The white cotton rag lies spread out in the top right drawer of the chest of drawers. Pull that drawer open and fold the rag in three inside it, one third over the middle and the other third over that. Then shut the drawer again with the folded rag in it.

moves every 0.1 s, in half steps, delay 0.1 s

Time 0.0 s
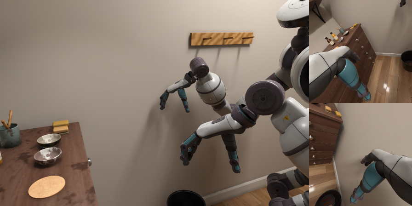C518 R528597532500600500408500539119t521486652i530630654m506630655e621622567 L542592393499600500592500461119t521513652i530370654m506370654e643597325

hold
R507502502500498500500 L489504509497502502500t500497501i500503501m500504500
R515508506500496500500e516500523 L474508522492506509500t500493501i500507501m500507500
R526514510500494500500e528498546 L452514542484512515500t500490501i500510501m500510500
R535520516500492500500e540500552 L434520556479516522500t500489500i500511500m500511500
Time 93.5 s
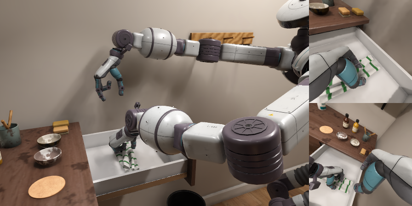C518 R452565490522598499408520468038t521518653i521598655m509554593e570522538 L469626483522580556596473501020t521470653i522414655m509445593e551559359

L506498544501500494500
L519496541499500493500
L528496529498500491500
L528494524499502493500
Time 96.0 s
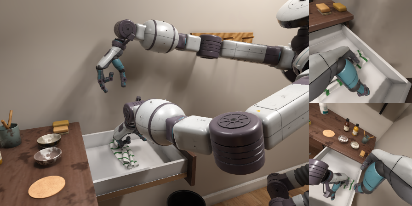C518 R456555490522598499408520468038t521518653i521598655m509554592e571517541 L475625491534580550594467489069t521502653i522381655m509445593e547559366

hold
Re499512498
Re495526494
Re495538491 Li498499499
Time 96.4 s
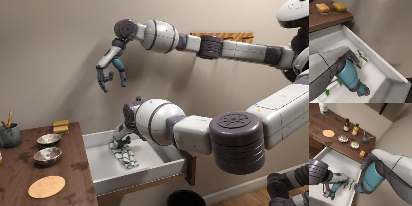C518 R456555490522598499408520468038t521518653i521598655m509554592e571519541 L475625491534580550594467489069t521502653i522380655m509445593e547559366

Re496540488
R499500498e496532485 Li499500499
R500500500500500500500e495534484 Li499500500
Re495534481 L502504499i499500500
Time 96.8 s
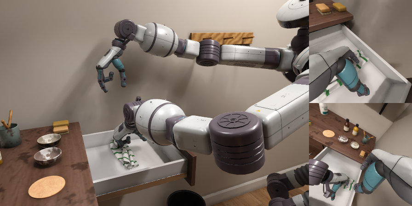C518 R456555490522598498408520468038t521518653i521598655m509554592e570526538 L475625491534580550594467488069t521502653i521380654m509445593e547559366

Re496534478 Li499501500
Re496526475
Re496526472 Le501508502
Re498526471 Li499501500
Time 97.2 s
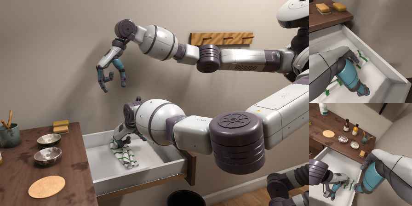C518 R456555490522598498408520468038t521518653i521598655m509554592e569532535 L475625491534580550594467489069t521502653i521381654m509445593e547559365

R500502500e496524468
Re497522467 Li499501501
Re499518466
Re497516464
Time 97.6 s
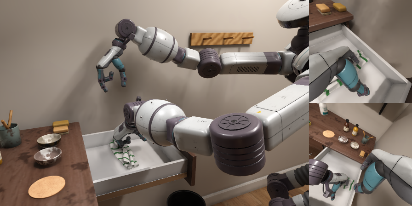C518 R456555490522598498408520467038t521518653i521598655m509554592e569538528 L475625491534580550594467489068t521502653i521382655m509445593e548560365

Re499514463 Li500501500
hold
hold
R498500501
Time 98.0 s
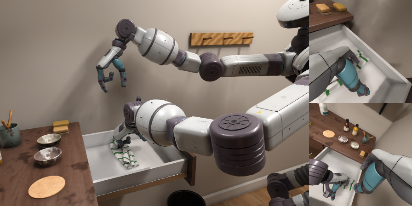C518 R456555490522598498408520467038t521518653i521598655m509554592e569540523 L475625491534580550594467489068t521502653i522382655m509445593e548560365

hold
hold
L507504487
L515504471
L521502456
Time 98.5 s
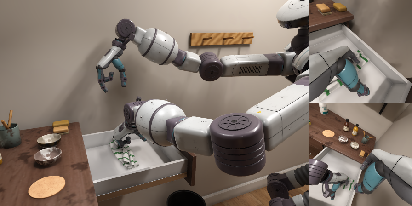C518 R456555490522598499408520467038t521518653i521598655m509554592e569539523 L476625490534580549594467489068t521502653i522382655m509445593e549560363

L523502454
L521502458
L517502467
L511502479i498500500
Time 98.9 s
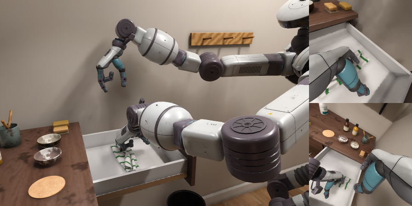C518 R456555490522598499408520467038t521518653i521598655m509554592e569539523 L480625482534580550594467489068t521502653i522383655m509445593e554558356

hold
hold
Li499500499
L500504500
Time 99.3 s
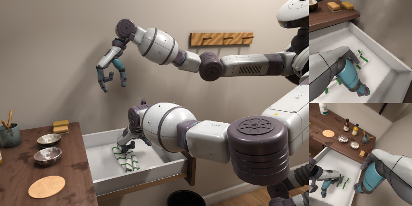C518 R456555490522598499408520467038t521518653i521598655m509554592e569539523 L481625480534580550594467489068t521502653i521383655m509445593e554558355

L498500497499506498500i499499499
L495494494499516498500
L490488490494530499500
L486488485493544501500i500499500e480490523
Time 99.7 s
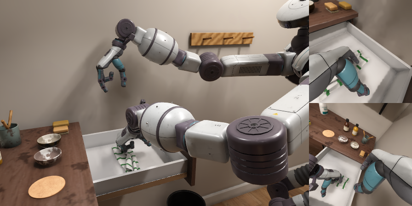C518 R456555490522598499408520467038t521518653i521598655m509554592e569540523 L480624478539581544592467480068t521502653i520382654m509445593e553558356

L485490487491554502500i501500501
L485496487490556503500
L486498488489556506500
L485498487489556506500
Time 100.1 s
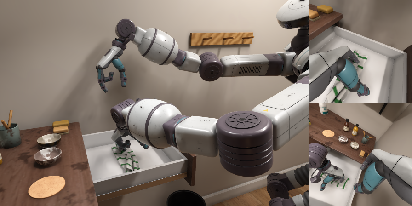C518 R456555490522598499408520467038t521518653i521598655m509554592e569540523 L478623475549584525582466453068t521502653i521382655m509445593e550557361

L483498488491558507500
R500500500 L483498491491558507500e470498553
L482498493492556509500e470494553
L481496495493556511500e472492552
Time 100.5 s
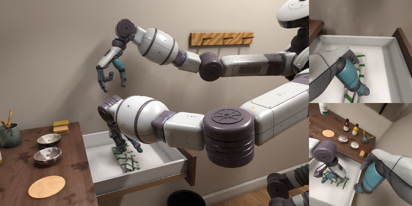C518 R456555490522598499408520467038t521518653i521598655m509554592e569540523 L474623471549587500559466427068t521502653i521382655m509445593e544558371

L482500493495556509500e475494550
L481498495496556511500
L482500496497556512500
L480500497501556512500
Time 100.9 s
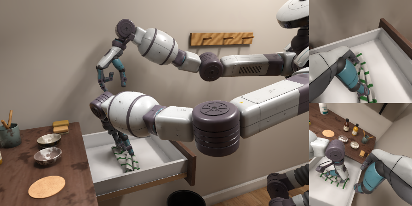C518 R455555490522598499408520467038t521518653i521598655m509554592e569540523 L470623469537590478526467409068t521502653i521382655m509445593e538557383

L480502497506556511500
L480504497507554509500
L484504499506544508500
L488504501506532505500
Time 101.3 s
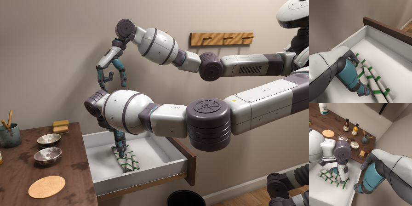C518 R456555490522598499408520467038t521518653i521598655m509554592e569540523 L465624469521594472494472404068t521502653i521382655m509445593e536558390

L493500501504518502500
L497500500501508502500
L500500500
hold
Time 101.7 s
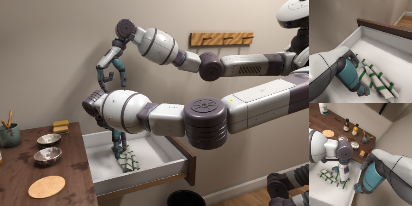C518 R456555490522598499408520467038t521518653i521598655m509554592e569540523 L464624469518594472486474404068t521502653i521382655m509445593e535559392

hold
hold
L502500486507494499500t500505500i500495500e507500477
L505502474516486498500t500508500i500492499e518504451
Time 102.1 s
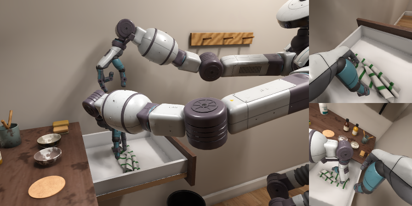C518 R455555490522598499408520467038t521518653i521598655m509554592e569539523 L464624468518595473487475404070t521503653i521380655m509445593e536559390

L507506469520482497500t501510499i501491498
R500500497 L509512483520480497500t501507498i501494498
L511516491522480496500t500504499
R500500500 L511514494523480497500
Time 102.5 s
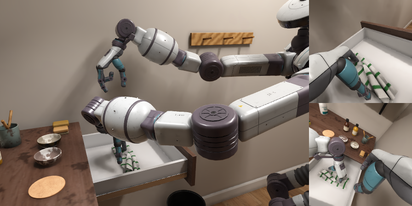C518 R456555490522598499408520467038t521518653i521598655m509554592e569539523 L466626465523597489500489401083t522513652i522375654m509445593e540562380

L511512494519482498500
L509506495512482499500
L510502500504482499500
L512500499500480500500
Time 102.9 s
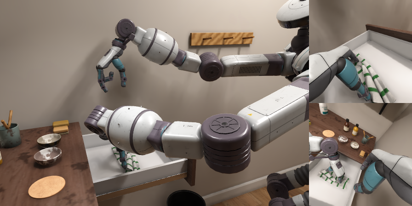C518 R456555490522598499408520467038t521518653i521598655m509554592e569540523 L468627464524597501513498401084t521514652i522375654m509445593e545564372

L514500502497480500500
L511498501496482498500
L507498502497488500500
hold
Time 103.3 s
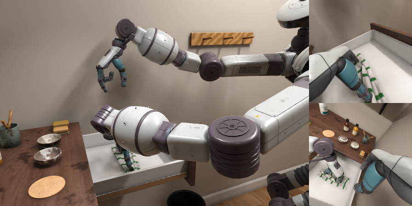C518 R456555490522598499408520467038t521518653i521598655m509554592e569539523 L470627465525597502524495403084t521514652i522375654m509445593e547563368

hold
hold
L500500500
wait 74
L503498500497494500500
L507498499497488500500
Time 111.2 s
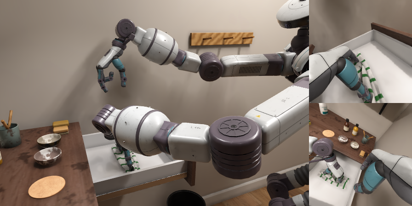C518 R456555490522598499408520467038t521518653i521598655m509554592e569540523 L471627465525597502526495404084t521514652i522375654m509445593e548563367

R500500500 L513496500496482498500
L516498501496478498500e510482474
L516498501497476500500e514484472
L514500499500474500500e518488468
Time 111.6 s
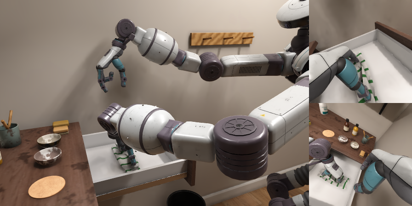C518 R456555490522598499408520467038t521518653i521598655m509554592e569539523 L473626465525597502539492408084t521514652i522375654m509445593e550560362

L516502501503476500500
L516504501504476502500
L515506503505478504500
L512504503505480504500
